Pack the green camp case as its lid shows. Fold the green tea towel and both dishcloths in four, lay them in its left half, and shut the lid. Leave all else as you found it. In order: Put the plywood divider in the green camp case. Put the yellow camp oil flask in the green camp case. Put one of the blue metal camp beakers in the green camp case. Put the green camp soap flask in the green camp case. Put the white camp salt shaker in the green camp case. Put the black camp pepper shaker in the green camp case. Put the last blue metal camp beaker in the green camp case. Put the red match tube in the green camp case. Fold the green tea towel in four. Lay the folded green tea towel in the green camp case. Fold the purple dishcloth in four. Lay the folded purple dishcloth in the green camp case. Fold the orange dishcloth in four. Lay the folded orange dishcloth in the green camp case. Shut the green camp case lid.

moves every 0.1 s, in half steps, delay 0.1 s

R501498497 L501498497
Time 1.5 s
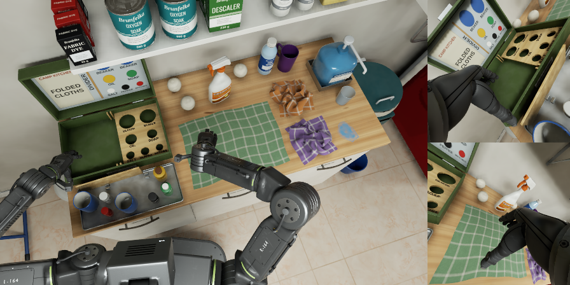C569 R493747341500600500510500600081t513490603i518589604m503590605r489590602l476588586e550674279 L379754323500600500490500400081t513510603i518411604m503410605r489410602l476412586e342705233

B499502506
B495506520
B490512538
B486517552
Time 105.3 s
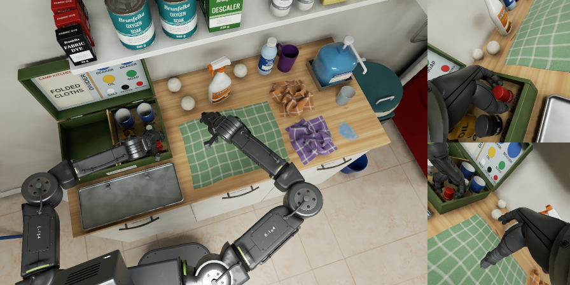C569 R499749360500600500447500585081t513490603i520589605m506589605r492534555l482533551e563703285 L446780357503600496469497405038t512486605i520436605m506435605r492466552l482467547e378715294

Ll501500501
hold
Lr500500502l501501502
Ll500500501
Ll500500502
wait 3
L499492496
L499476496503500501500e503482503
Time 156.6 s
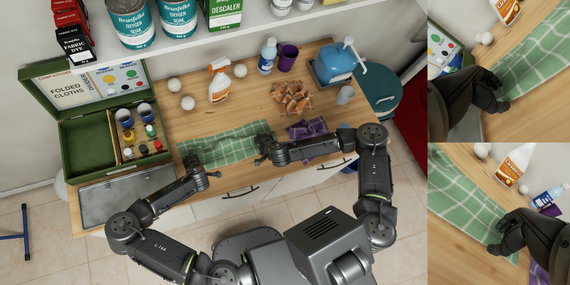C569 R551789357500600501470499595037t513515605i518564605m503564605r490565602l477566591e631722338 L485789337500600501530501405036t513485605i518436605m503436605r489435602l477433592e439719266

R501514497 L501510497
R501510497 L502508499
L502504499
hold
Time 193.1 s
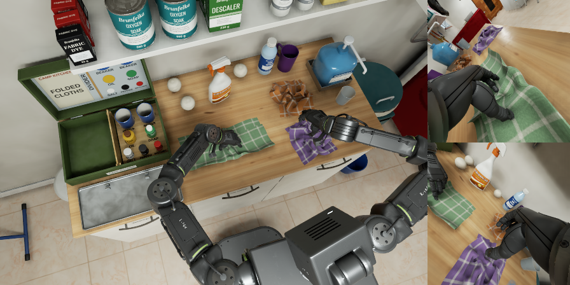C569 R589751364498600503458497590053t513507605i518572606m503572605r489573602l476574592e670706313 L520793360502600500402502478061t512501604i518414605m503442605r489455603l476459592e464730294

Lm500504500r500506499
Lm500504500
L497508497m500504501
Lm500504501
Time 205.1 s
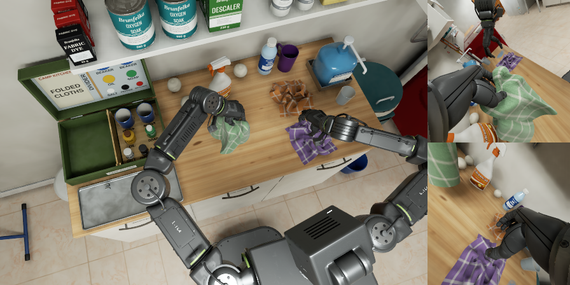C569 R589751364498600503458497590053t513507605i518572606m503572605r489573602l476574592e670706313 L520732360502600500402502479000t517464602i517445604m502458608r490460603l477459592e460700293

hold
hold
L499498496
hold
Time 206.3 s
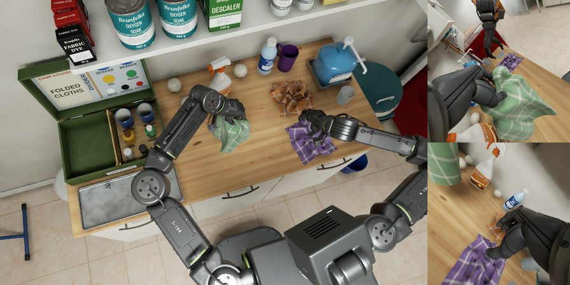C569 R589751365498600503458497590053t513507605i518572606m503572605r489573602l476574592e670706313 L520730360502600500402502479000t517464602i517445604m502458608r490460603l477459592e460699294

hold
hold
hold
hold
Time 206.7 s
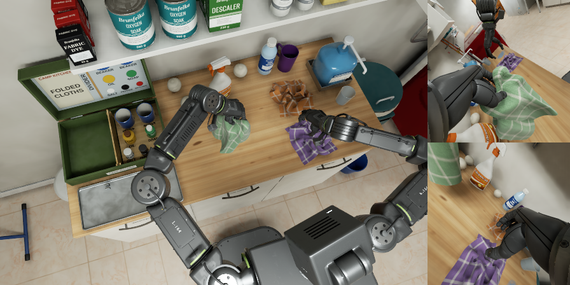C569 R589751365498600503458497590053t513507605i518572606m503572605r489573602l476574592e670706313 L520730360502600500402502479000t517464602i517445604m502458608r490460603l477459592e460699294

hold
hold
hold
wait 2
L493496492501494497500
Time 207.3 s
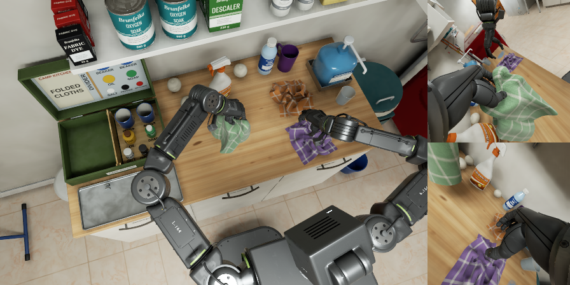C569 R589751365498600503458497590053t513507605i518572606m503572605r489573602l476574592e670706313 L520730360502600500402502479000t517464602i517445604m502458608r490460603l477459592e460699294

L484494484503488497500
L475490476504480492500
L470488472504476492500
L467488469503472491500
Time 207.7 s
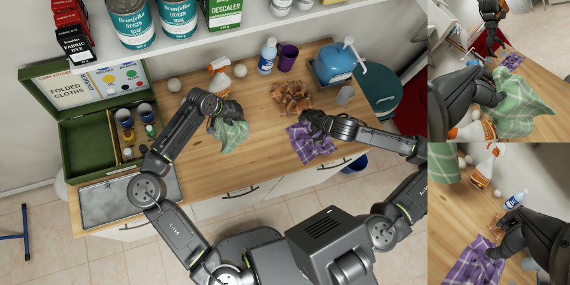C569 R589751365498600503458497590053t513507605i518572606m503572605r489573602l476574592e670706313 L518730358503600501404504473000t517464602i517445604m502458608r490460603l477459592e456699290

L467488469503472491500
L469490468505472490500
L466490467505472490500
L465492465503472491500
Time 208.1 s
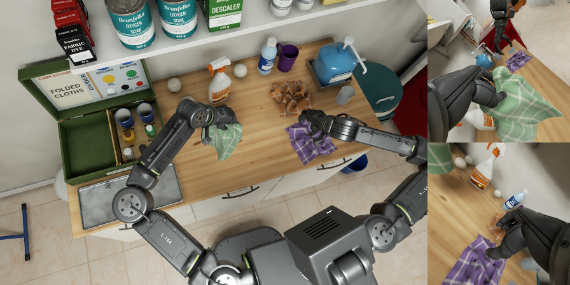C569 R589751364498600503458497590053t513507605i518572606m503572605r489573602l476574592e670706313 L513728353509599505410510457000t517464602i517445604m502457608r490460603l477459592e448699281

L465492463504472492500e463494438
L464494461504470494500
L463494459504470494500
L463496459504470494500
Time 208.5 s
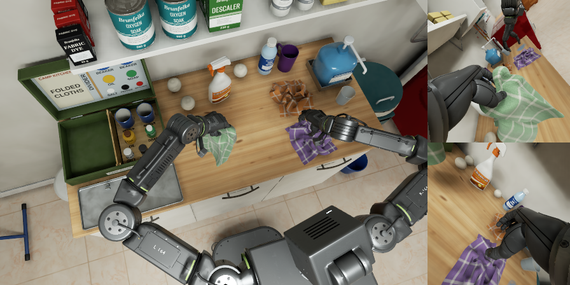C569 R589751364498600503457497590053t513507605i518572606m503572605r489573602l476574592e670706313 L507727347512599510420516442000t517464602i517445604m502457608r490460603l477459592e441699270

L462496460505472496500
L461496458505472496500
L461496458505472496500
L463496457504470494500
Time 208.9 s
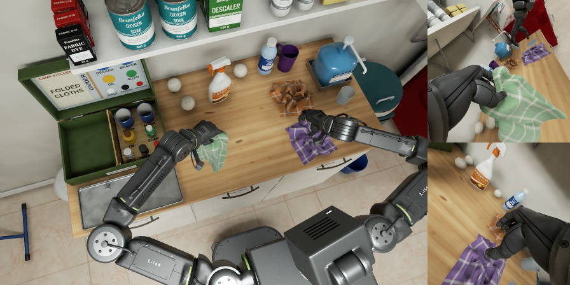C569 R589751364498600503458497590053t513507605i518572606m503572605r489573602l476574592e670706313 L500726341513598515432520429000t517464602i517445604m502457608r490460603l477459592e436699258

L463496457504470494500
L466496461503472497500
L470498466503476497500
L477498474501482497500
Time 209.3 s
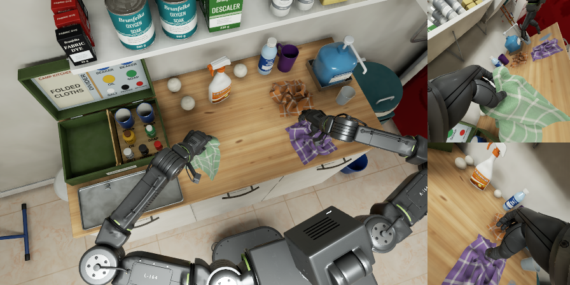C569 R589751364498600503457497590053t513507605i518572606m503572605r489573602l476574592e670706313 L493725334513597521446524419000t517464602i517445604m502457608r490460603l477459592e433701246

L483498480501488497500
hold
L496498493500496500500
hold
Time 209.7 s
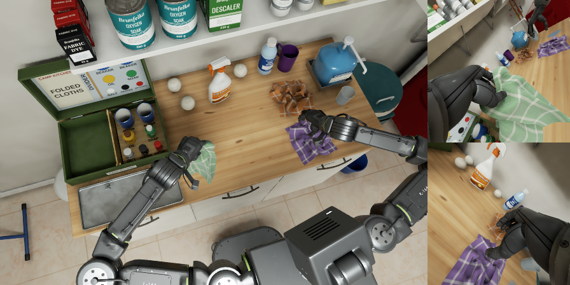C569 R589751364499600503458497590053t513507605i518572606m503572605r489573602l476574592e670706313 L490725330512597523454526415000t517464602i517445604m502457608r490460603l477459592e432702240

hold
hold
hold
B500502500
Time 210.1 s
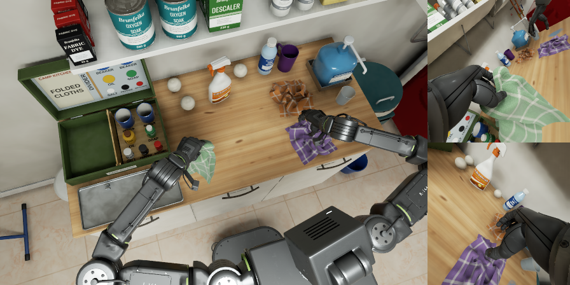C569 R589751364499600503458497590053t513507605i518572606m503572605r489573602l476574592e670706313 L490725330512597523455526415000t517464602i517445604m502457608r490460603l477459592e432702239

B501508500
B502518500
L495500497502500499500 B503528500
B504537499
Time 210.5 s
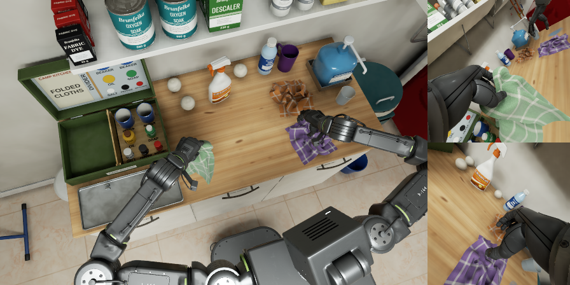C569 R587751364498600503458496590053t513507605i518572606m503572605r489573602l476574592e667706312 L488725330511597523455525415000t517464602i517445604m502457608r490460603l477459592e429702239

B505545499
B505552500
B506557500
B506561499
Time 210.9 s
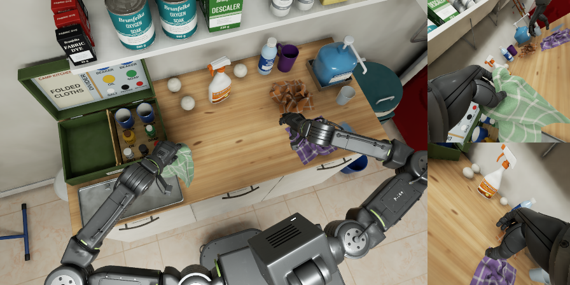C569 R568751360498600503458497590053t513507605i518572606m503572605r489573602l476574592e649706309 L468725326512597523455526415000t517464602i517445604m502457608r490460603l477459592e411702235

B507565499
B507567499
B507567500
B507566500
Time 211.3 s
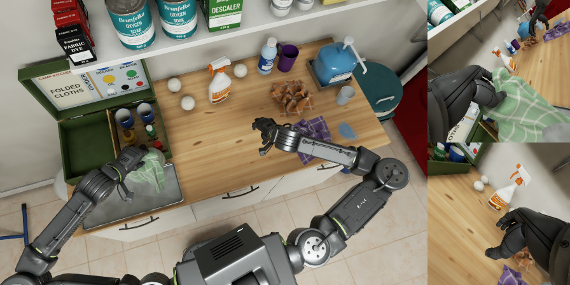C569 R541751355498600503458497591053t513507605i518572606m503572605r489573602l476574592e622706304 L442725321512597523454526415000t517464602i517445604m502457608r490460603l477459592e384702231

B507564499
L503498497 B506560499
B505554500
R506498498501500502500 B505548500
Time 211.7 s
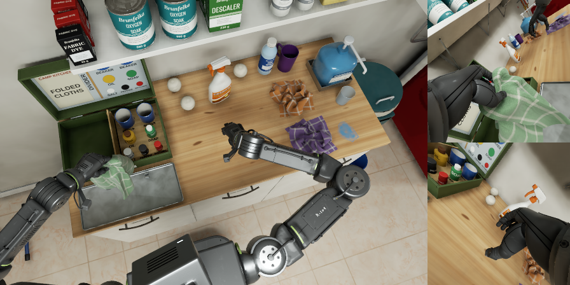C569 R514750350499600503458497591053t513507605i518572606m503572605r489573602l476574592e595706298 L414725316512596523454526415000t517464602i517445604m502457608r490460603l477459592e357702226

B505541499
R506500500 B504532499
B502523500
B501514500
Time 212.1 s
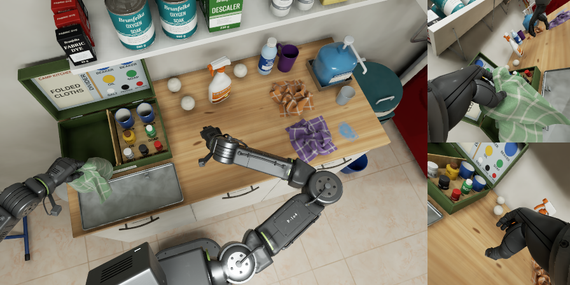C569 R496750347498600503458496591053t513507605i518572606m503572605r489573602l476574592e578706294 L396725313512596523454526415000t517464602i517445604m502457608r490460603l477459592e339702223

hold
hold
hold
hold
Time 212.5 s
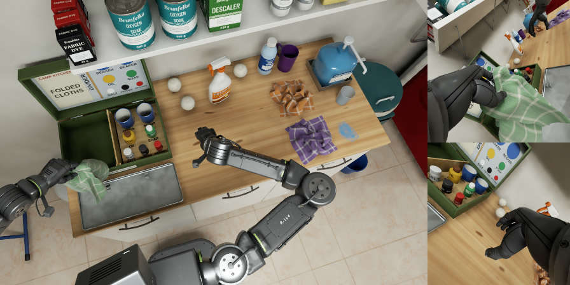C569 R493750346498600503458496591053t513507605i518572606m503572605r489573602l476574592e575706294 L394725312512596523454526415000t517464602i517445604m502457608r490460603l477459592e336702222

hold
hold
hold
hold
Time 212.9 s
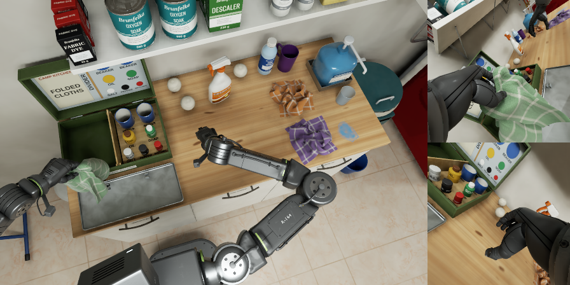C569 R493750346498600503458496591053t513507605i518572606m503572605r489573602l476574592e574706294 L394725313512597523454526415000t517464602i517445604m502457608r490460603l477459592e336702222

hold
hold
hold
hold
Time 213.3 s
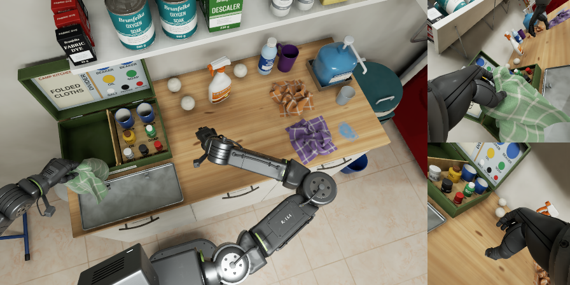C569 R494750346498600503458496591053t513507605i518572606m503572605r489573602l476574592e574706294 L394725313512597523454526415000t517464602i517445604m502457608r490460603l477459592e336702222

hold
hold
hold
hold
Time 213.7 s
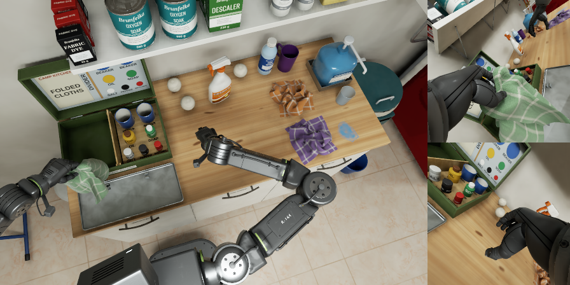C569 R493750346498600503458496591053t513507605i518572606m503572605r489573602l476574592e574706294 L394725312512597523454526415000t517464602i517445604m502457608r490460603l477459592e336702222

hold
hold
hold
hold
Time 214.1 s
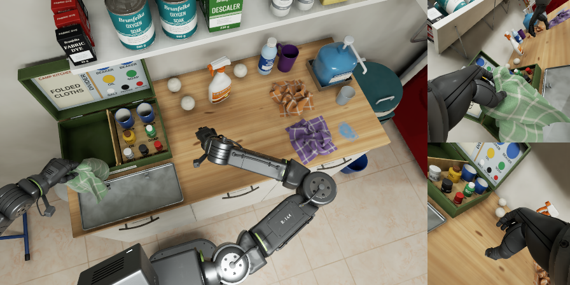C569 R493750346498600503458496591053t513507605i518572606m503572605r489573602l476574592e574706294 L394725313512597523454526415000t517464602i517445604m502457608r490460603l477459592e336702222

hold
hold
hold
hold
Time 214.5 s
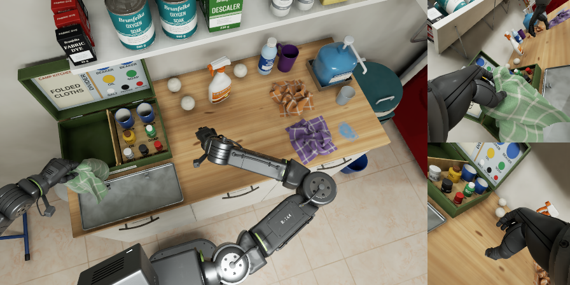C569 R493750346498600503458496591053t513507605i518572606m503572605r489573602l476574592e574706294 L394725313512597523454526415000t517464602i517445604m502457608r490460603l477459592e336702222

hold
hold
hold
L502502493498494501500
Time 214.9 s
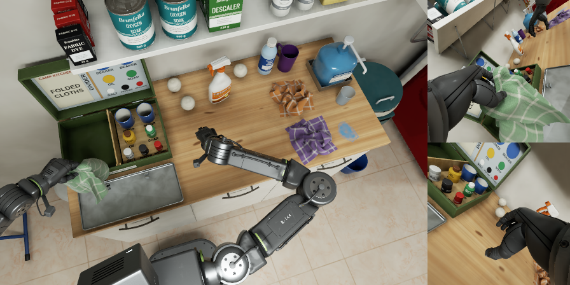C569 R493750346498600503458496591053t513507605i518572606m503572605r489573602l476574592e574706294 L394725313512597523454526415000t517464602i517445604m502457608r490460603l477459592e336702222

L503504489498486501500
L503508484496478501500
L503508482496472501500
L502510480496470501500
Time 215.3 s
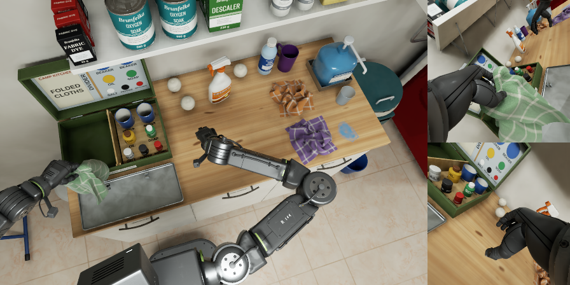C569 R493750346498600503458496591053t513507605i518572606m503572605r489573602l476574592e574706294 L394726311510597523460525412000t517464602i517445604m502457608r490460603l477459592e336702221

L504512480496470501500
L504514480494470502500
L505516482494468502500
L503522484494468502500
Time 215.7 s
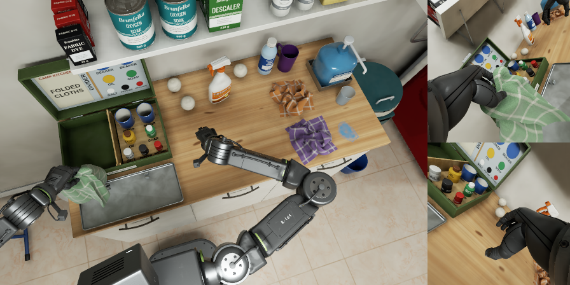C569 R493750346498600503458496591053t513507605i518572606m503572605r489573602l476574592e574706294 L394729308505598521477522405000t517464602i517445604m502457608r490460603l477459592e336702221

L504530486496468501500
L503544489496470501500
L502554493496472499500
L499552498496476499500
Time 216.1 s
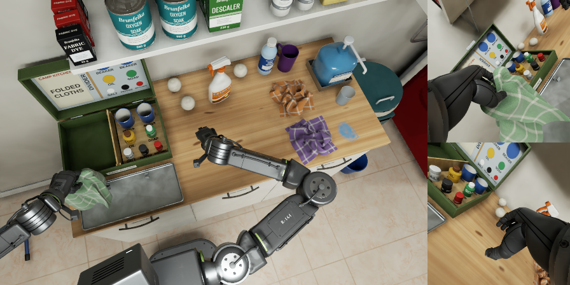C569 R493750346498600503458496591053t513507605i518572606m503572605r489573602l476574592e574706294 L395734306501598519495519402000t517464602i517445604m502457608r490460603l477459592e336702224

L500534500
L500516500
hold
hold
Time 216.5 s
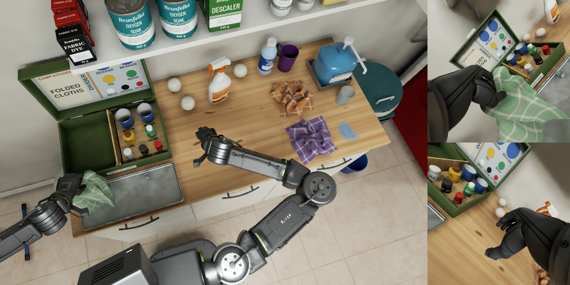C569 R493751346498600503458496591053t513507605i518572606m503572605r489573602l476574592e574706294 L394741306499598517506517402000t517464602i517445604m502457608r490460603l477459592e336704228

hold
hold
L499498498500498500500
hold
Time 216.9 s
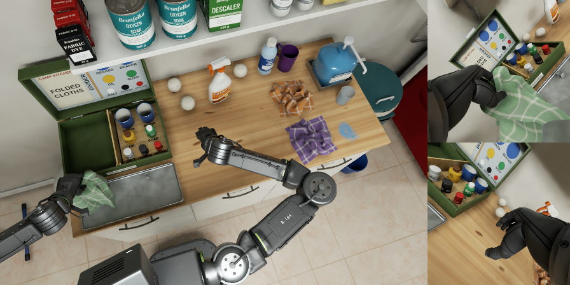C569 R493750346498600503458496591053t513507605i518572606m503572605r489573602l476574592e574706294 L394741306499598517506517402000t517464602i517445604m502457608r490460603l477459592e336704228

L501498497
hold
hold
L497502505500498500500
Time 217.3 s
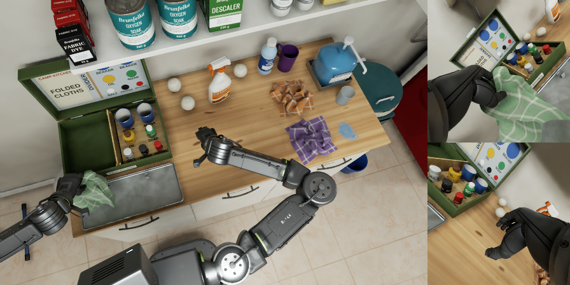C569 R493750346498600503458496591053t513507605i518572606m503572605r489573602l476574592e574706294 L394741306499599517507517402000t517464602i517445604m502457608r490460603l477459592e336704228

L496508514500496500500
L494514525501494502500e504496524
L494516532501492502500
L490516535501490502500
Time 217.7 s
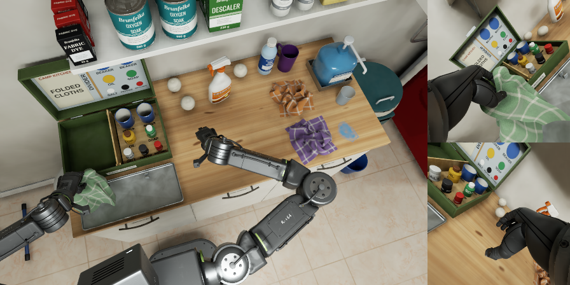C569 R493750346498600503458496591053t513507605i518572606m503572605r489573602l476574592e574706294 L394742308499599517508517402000t517464602i517445604m502457608r490460603l477459592e337704230

L490518535500488500500
L490518535500490500500
L490518535500490500500
L490518535500492500500
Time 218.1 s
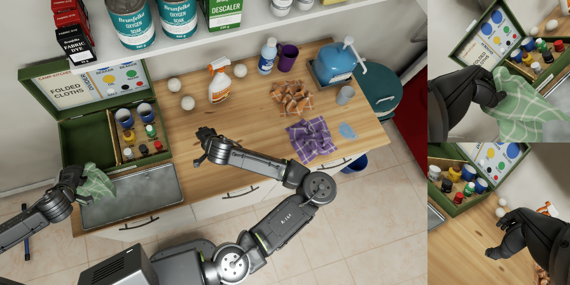C569 R493750346498600503458496591053t513507605i518572606m503572605r489573602l476574592e574706294 L392746315497599517514517402000t517464602i517445604m502457608r490460603l477459592e338704236

L490520535500492500500
L490520535497492499500
L488520535497492499500
L488518535498492501500
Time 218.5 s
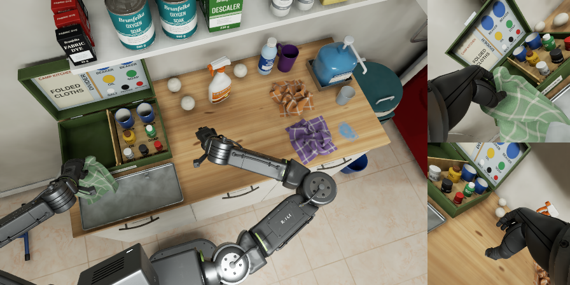C569 R493750346498600503458496591053t513507605i518572606m503572605r489573602l476574592e574706294 L390750321497599516519516403000t517464602i517445604m502457608r490460603l477459592e339706241

L488520535498494501500
L490520535498494501500
L490520535497494499500
L490520533e513500527
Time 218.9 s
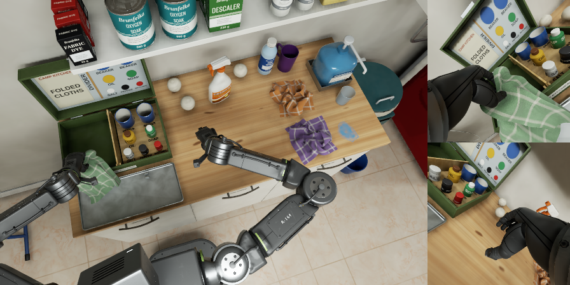C569 R493750346498600503458496591053t513507605i518572606m503572605r489573602l476574592e574706294 L388753328496599514523514404000t517464602i517445604m502457608r490460603l477459592e341707246

L490520533497496499500
L490520533498496501500
L490520533497496499500
L488522533497496499500
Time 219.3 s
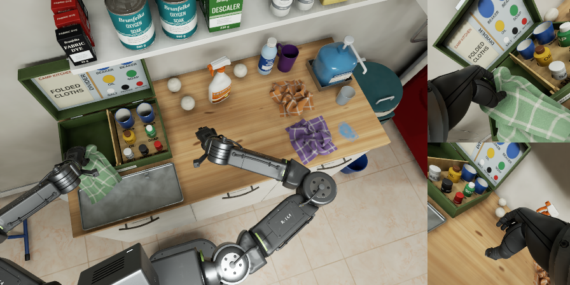C569 R493750346498600503458496591053t513507605i518572606m503572605r489573602l476574592e574706294 L386757334497599512526512404000t517464602i517445604m502457608r490460603l477459592e343707250

L488522533497496499500
L488522535498496501500
L490522535498496501500
L490522533497496499500
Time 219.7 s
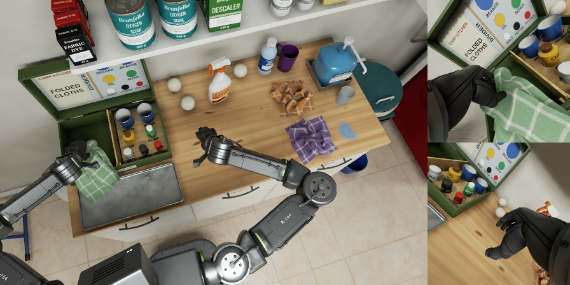C569 R493750346498600503458496591053t513507605i518572606m503572605r489573602l476574592e574706294 L384761341497600509528510405000t517464602i517445604m502457608r490460603l477459592e345709255

L490520533497498499500
L488520533497498499500
L488520533
L488522533497500499500
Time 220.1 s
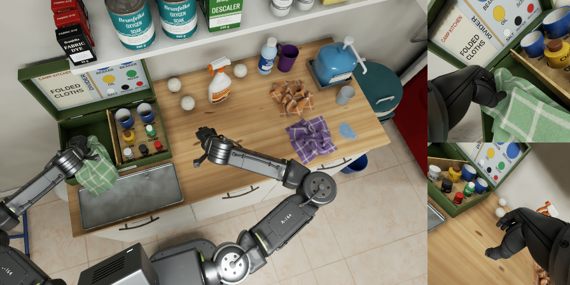C569 R494750346498600503458496591053t513507605i518572606m503572605r489573602l476574592e574706294 L382765347497600507530508405000t517464602i517445604m502457608r490460603l477459592e348711259

L490520535497500499500
L488518535497500499500
L488516535e522500529
L490512533497500499500e521500527
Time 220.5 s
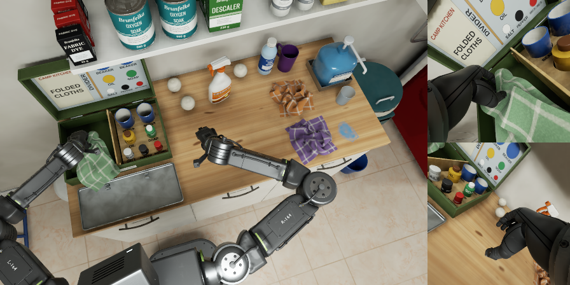C569 R494750346498600503458496591053t513507605i518572606m503572605r489573602l476574592e574706294 L380769354498600505530505405000t517464602i517445604m502457608r490460603l477459592e351713263

L491506530
L493502523
L493500517
L496500508500500500500
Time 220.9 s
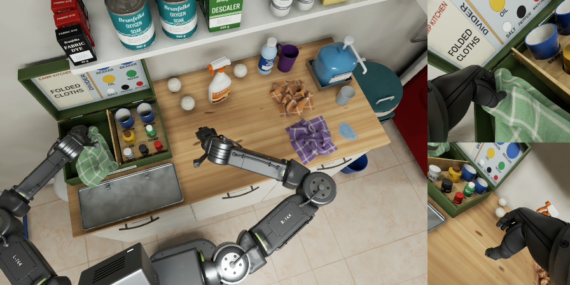C569 R494751346498600503458496591053t513507605i518572606m503572605r489573602l476574592e575707294 L379771360499600504530504405000t517464602i517445604m502457608r490460603l477459592e354713267

hold
hold
L499498498
hold
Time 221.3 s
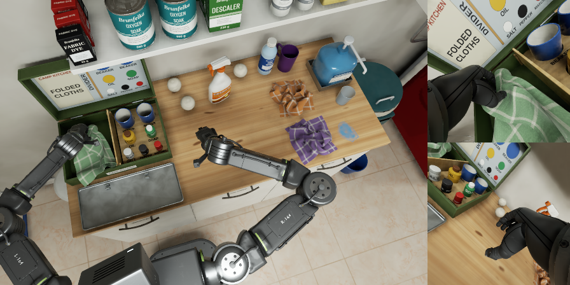C569 R494750346498600503458496591053t513507605i518572606m503572605r489573602l476574592e575707294 L378771361499600503530504405000t517464602i517445604m502457608r490460603l477459592e355713268

hold
hold
hold
hold
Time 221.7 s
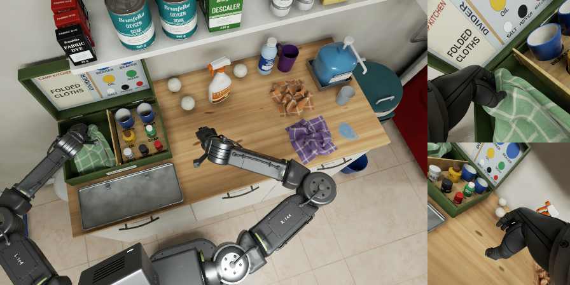C569 R494750346498600503458496591053t513507605i518572606m503572605r489573602l476574592e575707294 L378771361499600504530504405000t517464602i517445604m502457608r490460603l477459592e355713268

hold
hold
L498500501
L497502503
L496504508
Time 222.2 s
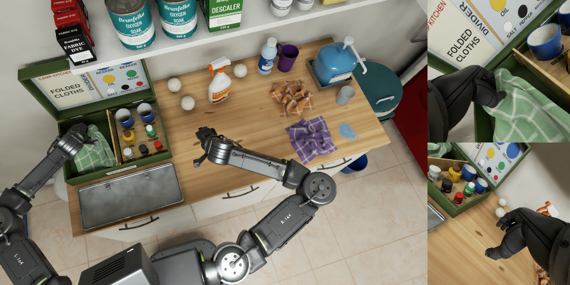C569 R494750346498600503458496591053t513507605i518572606m503572605r489573602l476574592e575707294 L378771361499600504530504405000t517464602i517445604m502457608r490460603l477459592e355713268

L496506508
L496506508498500501500
L496506508
L497506509
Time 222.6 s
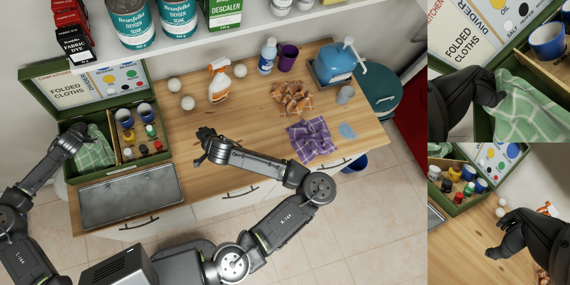C569 R494750346498600503458496591053t513507605i518572606m503572605r489573602l476574592e575707294 L377773363499600503530503405000t517464602i517445604m502457608r490460603l477459592e356714270

L495506510
L494506508
L496506508
L496506508
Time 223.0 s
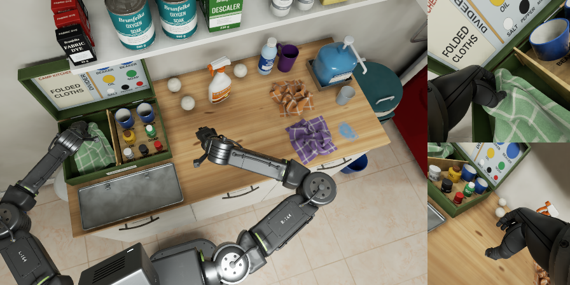C569 R494750346498600503458496591053t513507605i518572606m503572605r489573602l476574592e575707294 L377774365499600502530503405000t517464602i517445604m502457608r490460603l477459592e358715271

L496506508
L494506508
L494506508
L496506508499500498500
